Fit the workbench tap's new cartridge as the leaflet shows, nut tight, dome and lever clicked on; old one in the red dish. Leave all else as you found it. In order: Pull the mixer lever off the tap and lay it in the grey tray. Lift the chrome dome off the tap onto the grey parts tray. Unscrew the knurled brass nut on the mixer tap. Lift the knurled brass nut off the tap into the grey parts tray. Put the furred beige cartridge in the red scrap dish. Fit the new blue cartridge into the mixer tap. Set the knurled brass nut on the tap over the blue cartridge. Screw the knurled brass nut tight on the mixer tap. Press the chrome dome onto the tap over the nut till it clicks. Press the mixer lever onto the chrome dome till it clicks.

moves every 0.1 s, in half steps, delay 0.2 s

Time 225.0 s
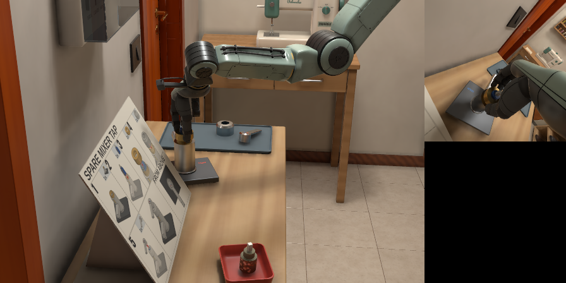C524 R481666636500600500468500595047t519522649i531589650m508589650r487552568e573613639

R500500500500424502500r500499506
R500500500500428502500r500499506
R500500500498432502500t500501500r500499506
R500502500498434500500r500498505
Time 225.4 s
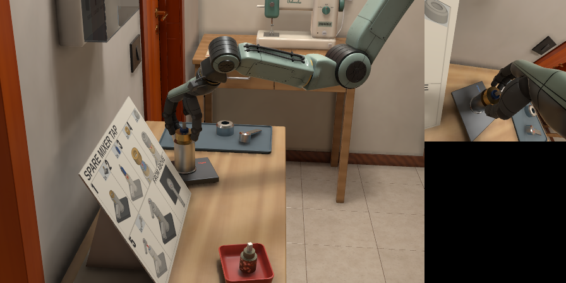C524 R481666637500600501422500562051t519520649i531591650m508591650r487550573e586624647

R500502500498434500500r500498505
R500500502498434502500
R500500502498436502500
R500500500498438500500
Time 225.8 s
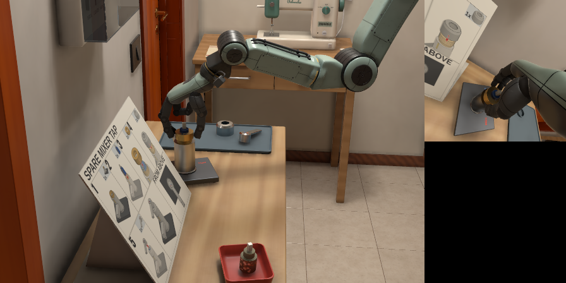C524 R481666637500600501401500515051t519521649i531591650m508591650r487548579e593628653

R500500500498438500500
R500502500498436500500
R500502500498436498500
R498500502498436498500
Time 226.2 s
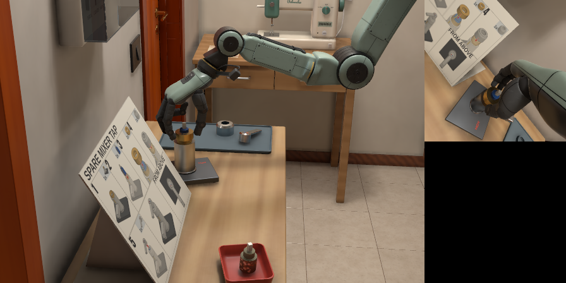C524 R481666637499600501406500466051t519521649i531591650m508591650r487548580e592629659

R500500502498432498500
R500500500498430498500
R500498500498430498500
R500498500498430498500
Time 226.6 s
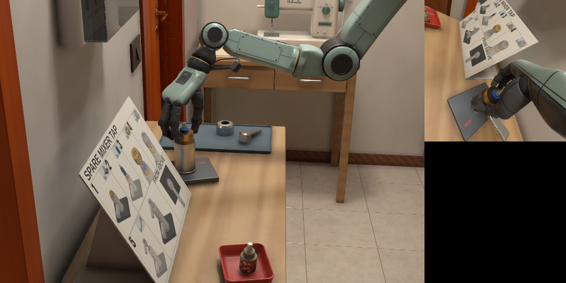C524 R481667637499600501435501424051t519521649i531591650m508591650r487548580e584624663

R500500500498430498500
R500498500498436498500
R500498500498446498500
R500498500498452498500
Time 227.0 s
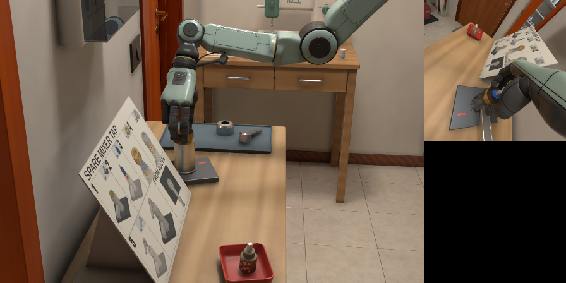C524 R481667637499600501483500402051t519521649i531591650m508591650r487548580e569614665

R500498500500454498500
R500498500500458500500
R500498500500462500500
R500498500500476500500
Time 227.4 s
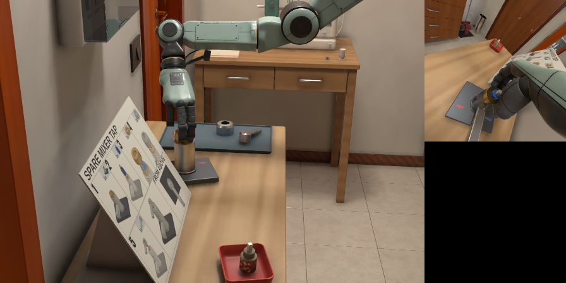C524 R481667637500600500516500401051t519521649i531591650m508591650r487548580e556600665

hold
hold
hold
Rt500502500i500498500m500499500
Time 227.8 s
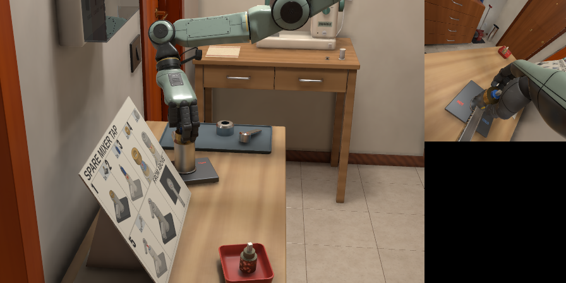C524 R481667636500600499534500406051t519521649i531591650m508591650r487548580e549590664

R500500500500502500500t500505500i500495500m500496500
R500500500500504500500t500505500i500494500m500495500
R500500500500508500500t500505500m500495500
R500500500500522500500i499498500m500500499
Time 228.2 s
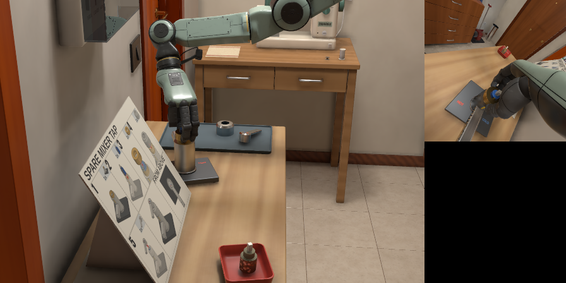C524 R481666637500600500533500406045t519524649i531587650m508589650r487548580e550591664

R500500500500536500500t501509498i499496499m500498499r500501497
R502500500500540500500t502515497i499493498m500495498r500500496
R502500500500540500500t502515497
R500500498500546500500t503516497i499491498m500493498r500500497
